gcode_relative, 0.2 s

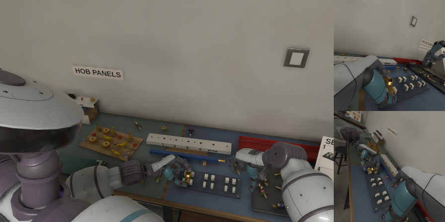R 659 -212 124, 0 10 -100, 43 90 9, 61, tips 21 0 153, 21 109 155, 8 54 93. L 607 3 37, 30 -72 -63, -95 -21 -21, 32, tips 21 -22 153, 22 -93 155, 9 -55 79. Base. Camera -62 -386 954, 66 47 -59, 56 -83 -3

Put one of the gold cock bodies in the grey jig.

T1 G91 G1 X-17.0 Y47.1 Z-0.1 A-0.4 B0.1 C8.4 S47.4
T1 M100 (thumb) 0.0 6.5 0.0
T1 M100 (index) -0.2 -7.2 0.1
T2 G91 G1 X-0.1 Y1.6 Z25.3 A0.0 B0.0 C0.0 S36.5
T2 M100 (thumb) 0.0 6.0 0.8
T2 M100 (index) -0.1 -5.0 -0.3
T2 M100 (middle) 0.0 1.0 2.1
